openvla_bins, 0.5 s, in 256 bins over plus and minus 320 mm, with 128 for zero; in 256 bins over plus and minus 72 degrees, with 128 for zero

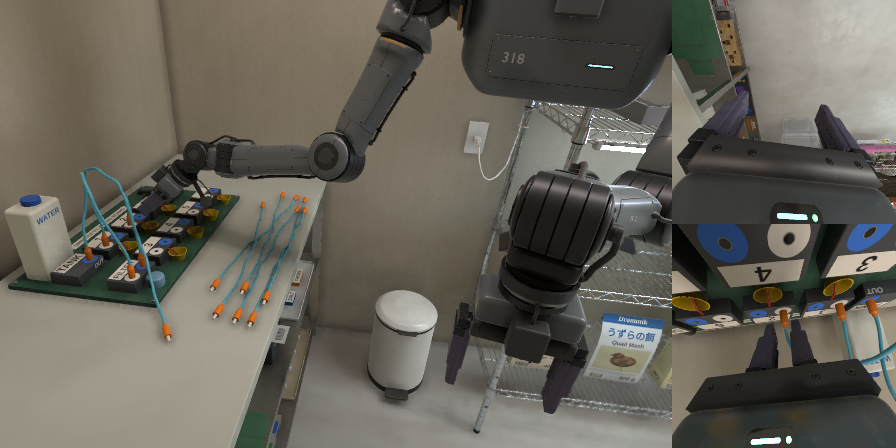R -484 -44 1055, -77 58 26, 6 47 -88, 22. L 184 177 462, -6 88 48, 95 20 -25, 94. Base. Camera 590, 6 -88 -48

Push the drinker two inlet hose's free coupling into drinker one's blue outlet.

164 118 106 114 140 124 59 128 128 128 128 128 128 255 128 128 128
